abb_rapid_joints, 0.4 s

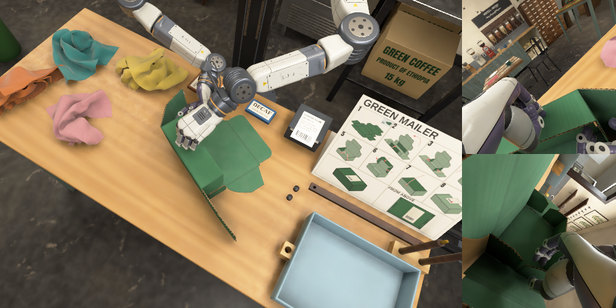R joints 64 17 -105 90 -26 -78 24, 641 -34 101, 83 -55 -11, 56 83 0, 26, tips 15 26 124, 24 67 125, 7 67 125, -10 41 65, -21 39 58. L joints 81 25 -92 75 59 -31 36, 717 11 158, 21 -22 -95, -82 48 -30, 0, tips 21 -44 80, 17 -51 125, 6 -43 74, -10 -41 66, -22 -39 60. Torso joints 709. Base. Camera 1052 212 884, -43 -8 -90, -33 94 7
T_ROB_R: MoveAbsJ [63.7,16.7,-105.0,90.1,-26.5,-77.6,24.0], vmax, fine, tool0;
T_ROB_R: g_MoveTo 26.1;
T_ROB_R: Set_thumb [15.0,26.1,124.2];
T_ROB_R: Set_index [23.7,67.1,125.0];
T_ROB_R: Set_middle [6.6,67.4,125.0];
T_ROB_R: Set_ring [-9.9,40.5,64.7];
T_ROB_R: Set_little [-21.2,38.9,58.4];
T_ROB_L: MoveAbsJ [80.6,24.9,-92.0,74.9,58.8,-31.1,36.4], vmax, fine, tool0;
T_ROB_L: g_MoveTo 0.0;
T_ROB_L: Set_thumb [21.1,-44.3,80.3];
T_ROB_L: Set_index [16.7,-50.6,125.4];
T_ROB_L: Set_middle [6.3,-43.4,74.1];
T_ROB_L: Set_ring [-9.6,-40.7,65.7];
T_ROB_L: Set_little [-22.3,-38.9,60.2];
Set_torso [709.1];
Set_base [0.0,0.0,0.0];

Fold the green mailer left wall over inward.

T_ROB_R: MoveAbsJ [63.6,14.4,-105.2,94.5,-25.6,-83.6,21.4], vmax, fine, tool0;
T_ROB_R: g_MoveTo 26.2;
T_ROB_R: Set_thumb [15.0,26.3,124.1];
T_ROB_R: Set_index [23.6,67.0,125.0];
T_ROB_R: Set_middle [6.2,67.2,125.1];
T_ROB_R: Set_ring [-9.9,40.4,66.2];
T_ROB_R: Set_little [-21.2,38.9,59.7];
T_ROB_L: MoveAbsJ [80.2,24.6,-92.3,74.2,59.0,-30.9,36.0], vmax, fine, tool0;
T_ROB_L: Set_thumb [21.4,-44.1,79.8];
T_ROB_L: Set_index [17.2,-46.9,124.3];
T_ROB_L: Set_middle [6.1,-43.0,74.6];
T_ROB_L: Set_little [-22.3,-38.9,60.1];
Set_torso [710.3];
Set_base [-0.1,-0.2,0.0];
